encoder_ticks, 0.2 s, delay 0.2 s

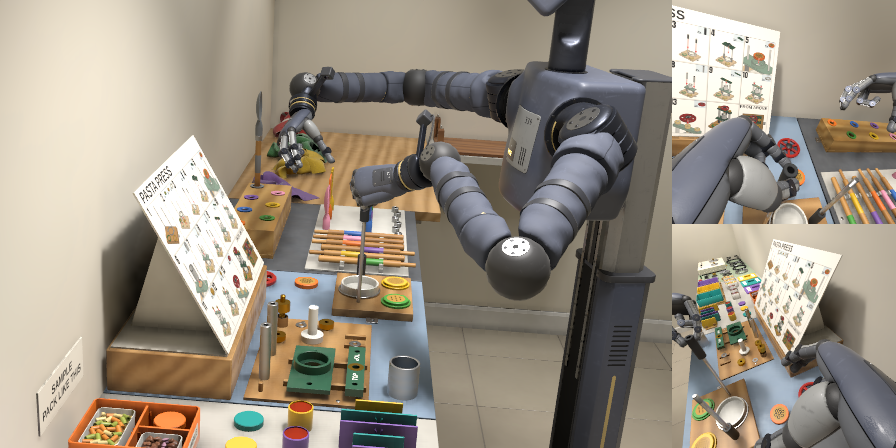R joints 74 66 -74 90 133 -66 -12, 502 -244 1057, -43 53 -73, 78 62 0, 89, tips 15 -5 124, 24 99 125, 6 99 125, -9 40 66, -21 39 59. L joints 52 45 -63 138 35 -58 103, 420 -13 1050, -3 -77 -64, -100 5 -1, 4, tips 15 -33 125, 15 -61 126, 7 -45 63, -11 -43 56, -22 -42 51. Torso joints 721. Base. Camera 717 1595 1521, -14 -94 -31, -99 13 6
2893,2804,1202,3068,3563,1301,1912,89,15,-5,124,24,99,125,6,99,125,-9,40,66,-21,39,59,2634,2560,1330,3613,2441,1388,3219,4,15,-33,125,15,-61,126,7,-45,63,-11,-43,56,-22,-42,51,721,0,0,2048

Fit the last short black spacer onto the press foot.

2894,2804,1202,3068,3562,1301,1913,89,15,-4,124,23,98,125,6,99,125,-9,41,66,-21,39,59,2600,2563,1319,3602,2406,1413,3212,0,17,-48,120,18,-46,121,7,-45,63,-11,-43,55,-21,-41,51,721,0,0,2048
